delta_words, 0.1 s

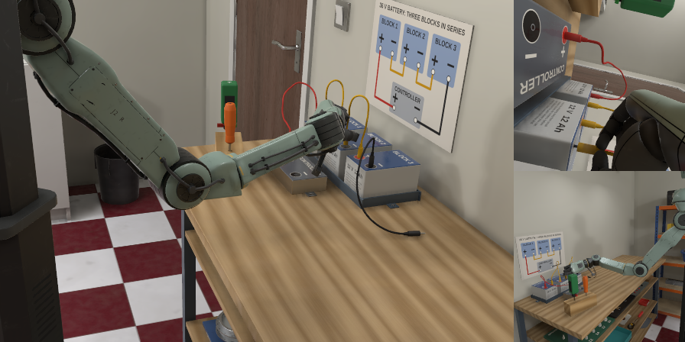R 254 547 1503, 73 38 57, -54 -18 82, 0, tips 21 45 129, 25 63 130, 8 53 77, -13 50 69. Base. Camera 1530, 2 40 91, 100 -4 0

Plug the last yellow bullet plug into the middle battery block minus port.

R left 1 down 10 near 3 open 1t505522485i505480486m500501499r500501499 B500500500
